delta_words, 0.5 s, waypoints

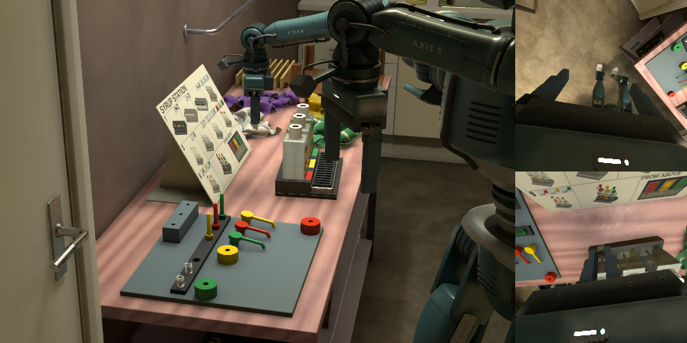R -4 696 2011, 0 100 0, 10 0 100, 14. L 129 446 1077, 0 100 0, -33 0 95, 110. Base. Camera 884, 0 39 92, 100 0 0

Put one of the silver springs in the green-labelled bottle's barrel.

R right 93 up 33 away 103 cw 3 close 10 B500500500
